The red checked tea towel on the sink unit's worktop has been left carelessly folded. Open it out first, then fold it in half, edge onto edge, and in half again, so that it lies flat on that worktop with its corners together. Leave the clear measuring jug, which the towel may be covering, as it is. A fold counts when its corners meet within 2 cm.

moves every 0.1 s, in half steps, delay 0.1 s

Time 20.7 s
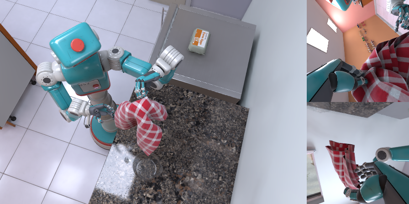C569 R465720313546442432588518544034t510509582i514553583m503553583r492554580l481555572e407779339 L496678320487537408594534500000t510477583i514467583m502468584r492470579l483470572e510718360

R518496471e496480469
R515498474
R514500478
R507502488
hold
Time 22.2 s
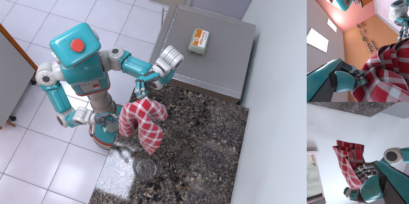C569 R470720306546442432588518544034t510509582i514553583m503553583r492554580l481555572e407775335 L496678320487537408594534500000t510477583i514467583m502468584r492470579l483470572e510718360

hold
R499494502500496500500
R503488500502490501500
R502484497503482502500e478468460
R504484495503478505500e465456450
R503496492503478505500e461462459
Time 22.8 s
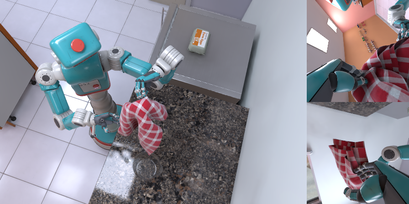C569 R471717305554444437582519554034t510509582i514553583m503553583r492554580l481555572e403770328 L496678320487537408594534500000t510477583i514467583m502468584r492470579l483470572e510718360

R501512493503482502500e464474474
R499520494503486502500e471486485
R498518496502490501500e481492492
R498510499502494501500e491494495
Re497496498
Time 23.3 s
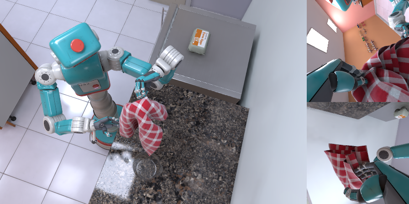C569 R472721303562447442575519564034t510509582i514553583m503553583r492554580l481555572e397766324 L496678320487537408594534500000t510477583i514467583m502468584r492470579l483470572e510718360

R498500503
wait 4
R496498505
R495498506
hold
hold
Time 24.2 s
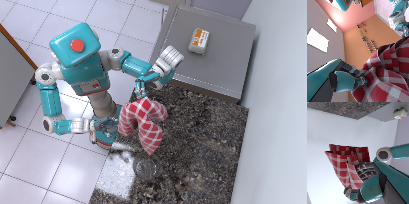C569 R472721303563447443575519564034t510509582i514553583m503553583r492554580l481555572e397767325 L496678320487537408594534500000t510477583i514467583m502468584r492470579l483470572e510718360

hold
R501494498
R507490495
R511488493
R511488496
R506492499
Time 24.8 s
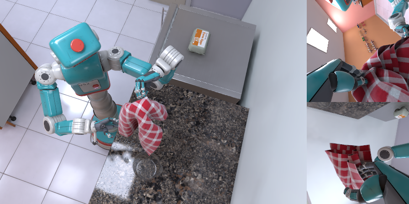C569 R474720301563447443575519564034t510509582i514553583m503553583r492554580l481555572e399764323 L496678320487537408594534500000t510477583i514467583m502468584r492470579l483470572e510718360

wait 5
R498498503
hold
hold
R499498504t500505500i500495500m500495500r500495500l500495500
R501500506e497492495
R503502505t500505500i500495500m500495500r500495500l500495500e495490493
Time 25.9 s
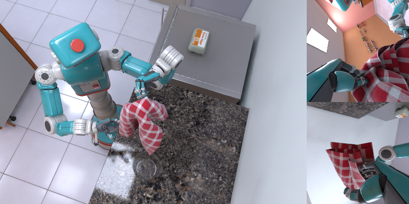C569 R475719301563447443575519564030t510511582i514551583m503551583r492552580l481552572e399764323 L496678320487537408594534500000t510477583i514467583m502468584r492470579l483470572e510718360

R502500504t500504500i500495500m500495500r500495500l500495500e498490493
R502500507t500504500i500495500m500495500r500495500l500495500
R502500507i500495500m500495500r500495500l501495500
R502502507t500504500i500495500m500495500r500495500l501495500
R503502505t500504500i500495500m500495500r500495500l500495500
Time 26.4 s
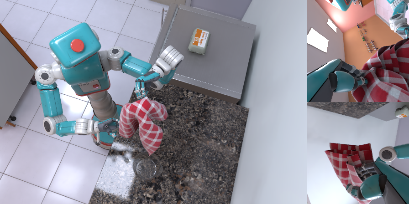C569 R477720301563447443575519564017t510516582i514544583m503544583r492545580l481545572e400763323 L496678320487537408594534500000t510477583i514467583m502468584r492470579l483470572e510718360

R503500505t500504500i500495500m500495500r500495500l500495500
R502500507t500504500i500494500m500494500r500494500l500495500
Rt500504500i500494500m500494500r500494500l500495500 Li496524485
Rt500504500i500494499m500494499r500494500l500495500
Rt500504500i500494498m500494499r500494500l500495500
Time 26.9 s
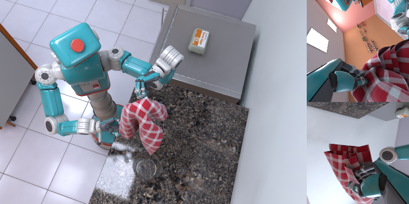C569 R478720302563447443575519564004t510522582i514536583m503536583r492537581l482538572e401764323 L496678320487537408594534500000t510477583i514467583m502468584r492470579l483470572e510718360

Rt500505500i500494498m500495500r500494500l500495500
R498498503t500505500i500496499m500495500r500495500l501495500
Rt500507499
Rt500509499
Ri499498499
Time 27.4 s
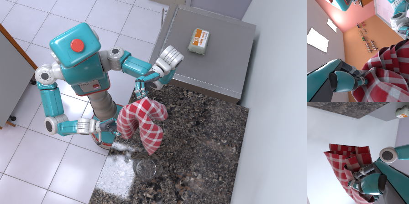C569 R478720302563447443575519564000t510523583i514532583m502531584r492529581l482531572e401764323 L496678320487537408594534500000t510477583i514467583m502468584r492470579l483470572e510718360

Rt501521492i498490496m501493496
Rt504535480i496482489m502489493
Rt506542469i495477484m502486490
Ri495478485
hold
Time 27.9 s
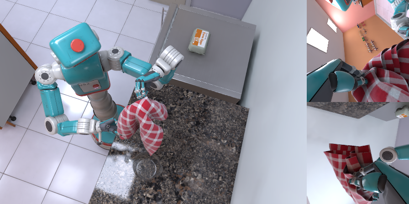C569 R478720302563447443575519564000t511529583i515532582m503531584r492528581l482530572e401764323 L496678320487537408594534500000t510477583i514467583m502468584r492470579l483470572e510718360

Rt506537471
hold
hold
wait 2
R495490506505496497500 L503506510
R495482509512492494500 L509514517500500503500
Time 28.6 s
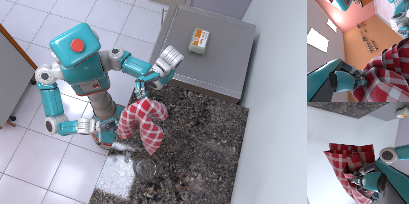C569 R478720302563448442574518565000t511530582i515532583m502530583r492528581l482530572e401763323 L497679320487537408594534500000t510477583i514467583m502468584r492470579l483470572e510719360

R499468514522486492500e504480488 L519522530
R498458519529480489500m502487492e505472484 L531532542502500504500
R499446524537474488500e506464482 L539544551502500507500
R502438530544470486500e512458481 L544552557503498510500
R509434537547468486500e525460487 L543558559501498511500
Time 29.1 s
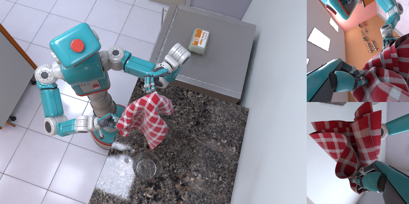C569 R479709306569458442561491579000t511531582i515532583m502530584r492528581l482530572e403757319 L506688331485538409592540501000t510477583i514467583m502468584r492470579l483470572e517729368

R515434542547466489500e536462493 L540562559499498512500
R523434548547462491500e539456495 L536564558496498512500
R526436551546462493500e541454499 L532566556496498512500e503570538
R523444548541466494500e537456501 L529560548496498512500e497562536
R518452542532472495500e527460501 L522552540497498510500e495552529
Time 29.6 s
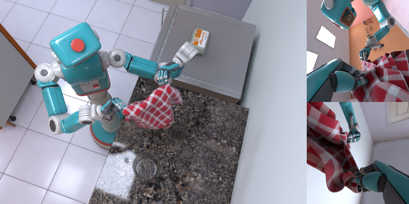C569 R486693317584475452533453582000t510532582i515533583m502529584r492528581l482530572e413746319 L516705345483533407587550502000t510477583i514467583m502468584r492470579l483470572e519747378

R512464530524478496500e519468502 L515538530498498509500e494536521
R507478521517486498500e513478503 L508524519498498506500e496522515
R500488513508492499500 L503510510
R497496508
hold
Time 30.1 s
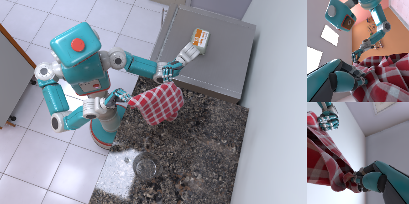C569 R489688322589479459522442579000t510532582i515533583m502529584r492528581l482530572e415742319 L519711349482531407584554502000t510477583i514467583m502468584r492470579l483470572e518752382

hold
hold
hold
hold
hold
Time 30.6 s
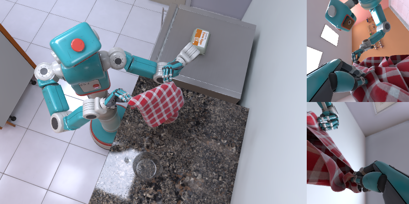C569 R489688322589479459522442579000t510532582i515533583m502529584r492528581l482530572e415741319 L519711349482531407584554502000t510477583i514467583m502468584r492470579l483470572e518752382

R493498505
hold
hold
hold
hold
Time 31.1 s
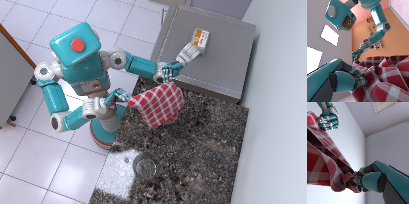C569 R488688322589479459522442579000t510532582i515533583m502529584r492528581l482530572e415741319 L519711349482531407584554502000t510477583i514467583m502468584r492470579l483470572e518752382

hold
R495500506501500498500
hold
hold
Lt505464477i497518490m501508494r500499500l498497501
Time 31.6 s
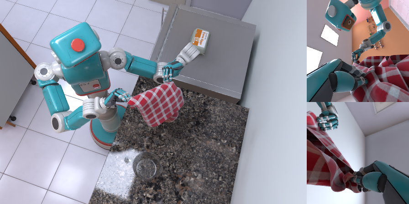C569 R488688322589479459522442578000t510532582i515533583m502529584r492528581l482530572e416742319 L519711349482531407584554502000t510477583i514467583m502468584r492470579l483470572e518752382

Lt501485493i499500499m500494499r500491501l497489502
Lt500511499i500481501m500480500r498478501l498477501
Lt500519499i500478500m500478500r500477500l500477499
Lt499525499i499479498m501483498r501482500
R496498505 Lt499514499i500489498m500491498l501494499
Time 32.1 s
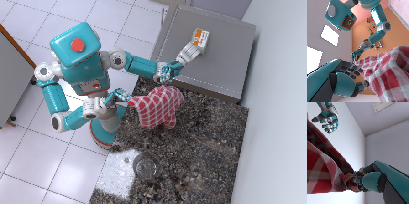C569 R488688322589479459522442578000t510532582i515533583m502529584r492528581l482530572e416742319 L519711349482531407584554502027t510486583i514450584m502448584r491449581l480448574e518752382

Lt500504500i500497500m500498499l501496499
hold
Li500501500
hold
hold
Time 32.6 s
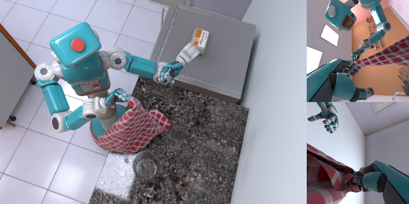C569 R488688322589479459522442578000t510532582i515533583m502529584r492528581l482530572e416742319 L519711349482531407584554502041t510494582i514444583m502444583r492443580l482442572e518752382

hold
hold
hold
hold
L499502514
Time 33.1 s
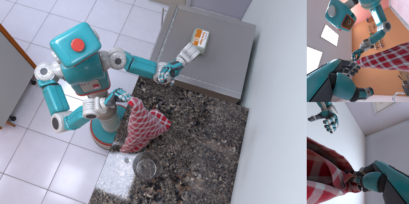C569 R489688322589479459522442578000t510532582i515533583m502529584r492528581l482530572e416742319 L519711349482531407584554502041t510494582i514444582m502444583r492443580l482442572e518752382

L503506528499498502500e500506516
L509512543498496503500e500512533
L514520557496494502500e498516539
L515538562494488501500e489532537
L512556560491482498500e478548534
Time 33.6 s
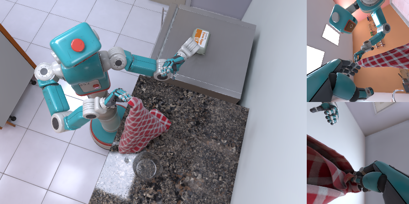C569 R489688322589479459522442578000t510532582i515533583m502529584r492528581l482530572e416742319 L523716360487528405583555505041t510494582i514444582m502444583r492443580l482442572e517757389

L509570550491478495500e467558533
L507574543491476493500e460558532
L506572538491478493500e457554532
L504564534492480494500e460546532
L503548525494484495500e467532525
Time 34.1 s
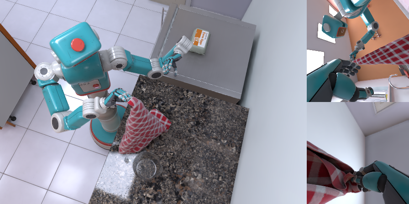C569 R488688322589479459522442578000t510532582i515533583m502529584r492528581l482530572e416742319 L526734371507520402584552517041t510494582i514444582m502444583r492443580l482442572e507771398

L500530516497490498500e478520516
L498514509498494499500e489508507
hold
hold
hold
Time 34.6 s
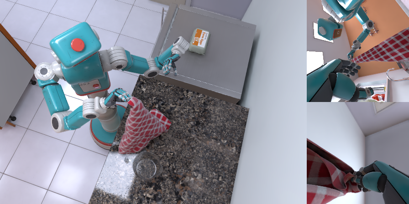C569 R488688322589479459522442578000t510532582i515533583m502529584r492528581l482530572e416742319 L527738373513518402583551520041t510494582i514444582m502444583r492443580l482442572e504774400

hold
hold
L497498500
hold
hold
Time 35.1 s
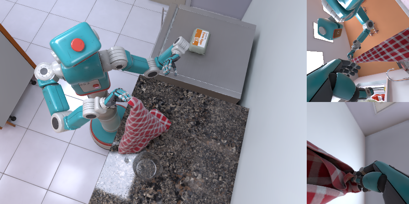C569 R488688322589479459522442578000t510532582i515533583m502529584r492528581l482530572e416742319 L527738373513518402583551520041t510494582i514444582m502444583r492443580l482442572e504774400

hold
hold
hold
hold
hold
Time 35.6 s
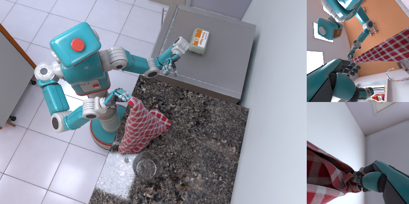C569 R488688322589479459522442578000t510532582i515533583m502529584r492528581l482530572e416742319 L527738373512518402583551520041t510494582i514444582m502444583r492443580l482442572e504774400

hold
hold
hold
R498498506501498498500
R502496514506492499500
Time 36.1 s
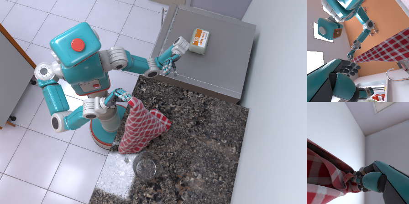C569 R489688322589479459522441578000t510532582i515533583m502529584r492528581l482530572e416742319 L527738373512518402583551520041t510494582i514444582m502444583r492443580l482442572e504774400

R507494521511484499500
R510492526517478501500e501478498
R509490527522476502500e498470496
R507488526522476502500e500468497
R507484523524476501500e504472501
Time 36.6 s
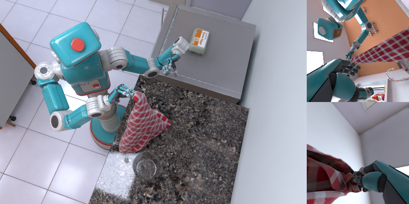C569 R492686327595484474508430571000t510532582i515533583m502529584r492528581l482530572e416736319 L527738373512518402583551520041t510494582i514444582m502444583r492443580l482442572e504774400

R510482520528478504500e508470503
R509480517532478507500e509470505
R507476513537478508500e511470506 Le501500498
R508472506538480510500e509466507 Le502500497
R508468499540484511500
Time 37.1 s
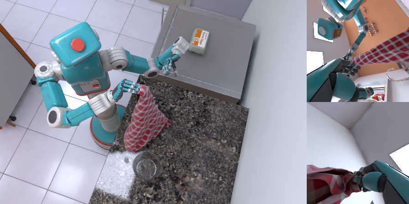C569 R496681330599496489502413549000t510533582i515533583m502529584r492528581l482530572e417727320 L527738373512518402583551520041t510494582i514444582m502444583r492443580l482442572e504774400

R505464494540488514500
R503464490539492512500
R500464484536498513500
R498464480531500512500
R495464481528502509500e496458518
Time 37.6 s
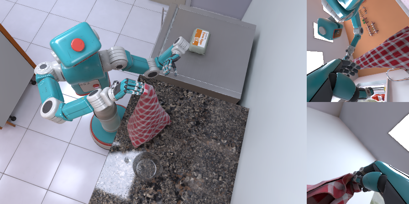C569 R498673326599510496511402518000t510533582i515533583m502529584r492528581l482530572e415713323 L527738373513518402583551520041t510494582i514444582m502444583r492443580l482442572e504774400

R494468482524504509500e499464517
R491472485521504506500t506533473e496468518
R490476490518504506500e498472516
R491482493515504504500e499478514
R492488497e500486510
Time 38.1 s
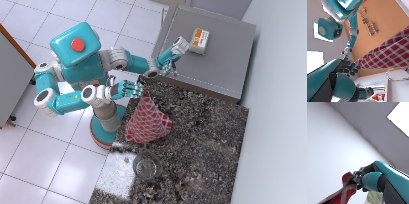C569 R497666323598517495517401502000t510533581i515533583m503529583r492528581l482530572e414706326 L527738373512518402583551520041t510494582i514444582m502444583r492443580l482442572e504774400

R494492498504502501500e502492507
hold
hold
hold
hold
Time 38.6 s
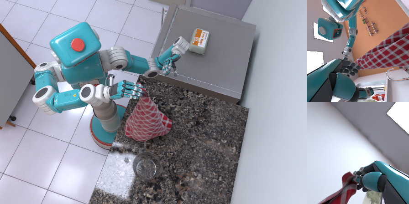C569 R496665322598518494518402499000t510534581i515533583m503529583r492528581l482530572e413704327 L527738373512518402583551520041t510494582i514444582m502444583r492443580l482442572e504773400

R495500503
hold
hold
R496494502 L498492503
R495482503e506486502 L498480503e502482494
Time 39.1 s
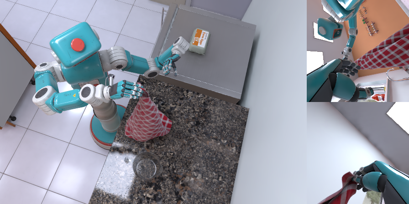C569 R496665322598518494518402499000t510534581i515533583m503529583r492528581l482530572e413703328 L527738373512518402583551520041t510494582i514444582m502444583r492443580l482442572e504773400

R495468506e506472502 L496468502e503468490
R495456503e506460505 L496456502e504458488
R496448502e507450513 L496448502e507452491
R496448502e506448512 L496448502e506452492
R495454503e505454507 L496454502e502454494
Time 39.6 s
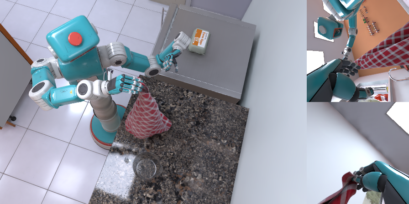C569 R496655322598518494518402499000t510534581i515533583m503529583r492528581l482530572e413695329 L527728373512518402583551520041t510494582i514444582m502444583r492443580l482442572e505765398

R495458503e505458504 L497456500e501456496
R496458502e505458504 L497456500e501456496
R496458502e506458505 L498456503e501456496
R496458502e506458505 L498456503e501456496
R495458503e506458505 L496456502e501456496
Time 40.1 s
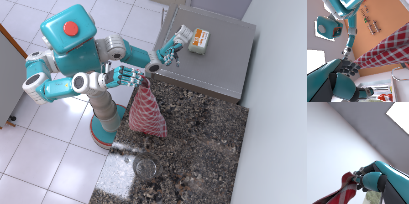C569 R496643322598518494518402499000t510534581i515533583m503529583r492528581l482530572e413681330 L527715373512518402583551520041t510494582i514444582m502444583r492443580l482442572e506751397

R495458503e505458504 L496456502e500458497
R495458503e505460504 L496458502e500458497
R496458502e505458504 L496458502e500458497
R496456502e505456507 L496456502e501456496
R495458503e505456504 L496456502e501456496
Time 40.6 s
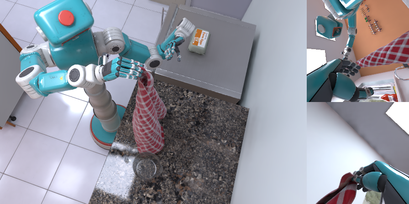C569 R497631322598518494518402499000t510534581i515533583m503529583r492528581l482530572e414670331 L527704373512518402583551520041t510494582i514444582m502444583r492443580l482442572e506740396

R495462503e503462500 L496460502e499458494
R496472502e505474491 L497470500e495464493
R496484502e503486492 L497484500e497478495
R494496501
hold
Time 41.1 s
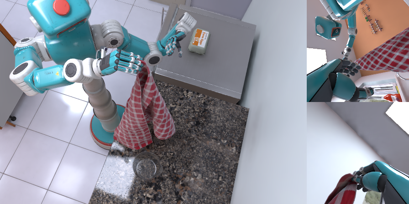C569 R497626322598518494518402499000t510534581i515533583m503529583r492528581l482530572e414664329 L527698373512518402583551520041t510494582i514444582m502444583r492443580l482442572e505733395

hold
R495498506
hold
hold
hold
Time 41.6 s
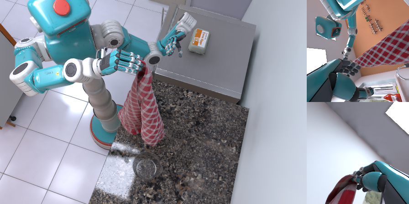C569 R497626322598518494518402499000t510534581i515533583m503529583r492528581l482530572e413664329 L527698373512518402583551520041t510494582i514444582m502444583r492443580l482442572e505733395

hold
hold
hold
E511512
E533537
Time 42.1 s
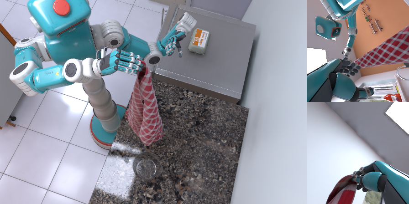C569 R497626322598518494518402499000t510534581i515533583m503529583r492528581l482530572e413664329 L527698373512518402583551520041t510494582i514444582m502444583r492443580l482442572e505733395

E559564
E572579
E566573
E543548
hold
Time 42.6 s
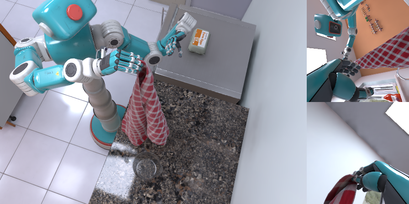C569 R497626322598518494518402499000t510534581i515533583m503529583r492528581l482530572e413664329 L527698373512518402583551520041t510494582i514444582m502444583r492443580l482442572e505733395

hold
hold
hold
hold
hold
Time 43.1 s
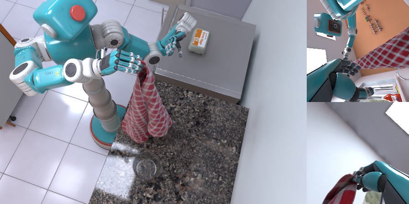C569 R497626322598518494518402499000t510534581i515533583m503529583r492528581l482530572e413664329 L527698373512518402583551520041t510494582i514444582m502444583r492443580l482442572e505733395

hold
hold
hold
hold
hold
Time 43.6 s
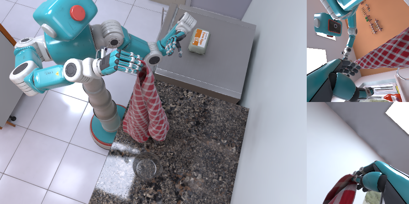C569 R497626322598518494518402499000t510534581i515533583m503529583r492528581l482530572e413664329 L527698373512518402583551520041t510494582i514444582m502444583r492443580l482442572e505733395

hold
hold
hold
hold
hold
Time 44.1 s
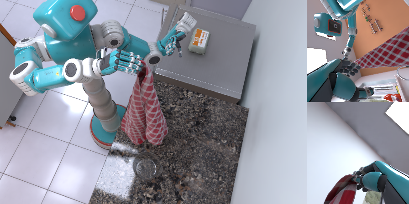C569 R497626322598518494518402499000t510534581i515533583m503529583r492528581l482530572e413664329 L527698373512518402583551520041t510494582i514444582m502444583r492443580l482442572e505733395

hold
hold
hold
hold
hold
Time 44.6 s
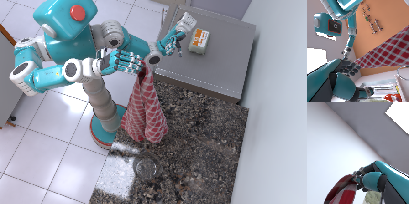C569 R497626322598518494518402499000t510534581i515533583m503529583r492528581l482530572e413664329 L527698373512518402583551520041t510494582i514444582m502444583r492443580l482442572e505733395

hold
hold
hold
hold
hold
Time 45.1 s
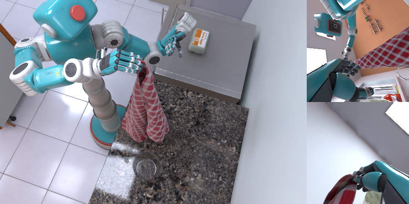C569 R497626322598518494518402499000t510534581i515533583m503529583r492528581l482530572e413664329 L527698373512518402583551520041t510494582i514444582m502444583r492443580l482442572e505733395

hold
hold
hold
hold
hold
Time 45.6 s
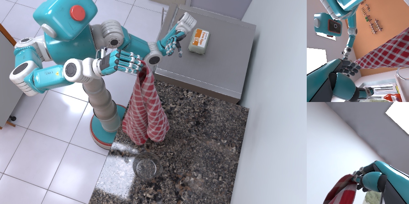C569 R497626322598518494518402499000t510534581i515533583m503529583r492528581l482530572e413664329 L527698373512518402583551520041t510494582i514444582m502444583r492443580l482442572e505733395

hold
Ri494476485
hold
hold
hold
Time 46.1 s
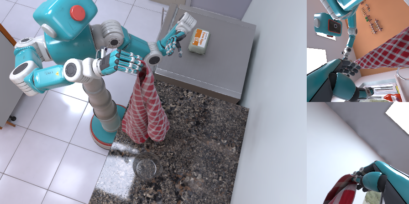C569 R497626322598518494518402499000t510533581i516533583m503528583r492528581l482530572e413664329 L527698373512518402583551520041t510494582i514444582m502444583r492443580l482442572e505733395

hold
hold
hold
hold
hold
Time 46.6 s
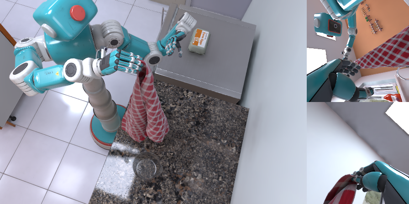C569 R497626322598518494518402499000t510534581i516533583m503528583r492528581l482530572e413664329 L527698373512518402583551520041t510494582i514444582m502444583r492443580l482442572e505733395

hold
hold
hold
hold
hold
